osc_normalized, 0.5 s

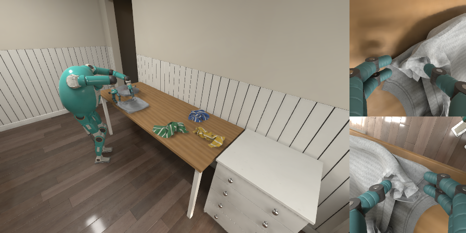R 318 50 852, 25 -40 -88, -73 52 -44, 50, tips 0 -34 146, 12 33 147, -12 33 147. L 501 177 853, 25 -39 -88, 16 -88 44, 49, tips 0 34 146, 12 -33 147, -12 -33 147. Base. Camera 610 -1698 1666, 21 83 -52, 97 -22 5

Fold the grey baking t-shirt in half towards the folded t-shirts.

[-0.083, 0.128, 0.055, 0.142, 0.081, -0.014, 0.21, 0.000, 0.000, 0.000, 0.000, 0.000, 0.000, 0.000, 0.000, 0.000, -0.066, 0.145, 0.057, 0.139, 0.088, 0.029, 0.21, 0.000, 0.000, 0.000, 0.000, 0.000, 0.000, 0.000, 0.000, 0.000, 0.000, 0.000, 0.000]
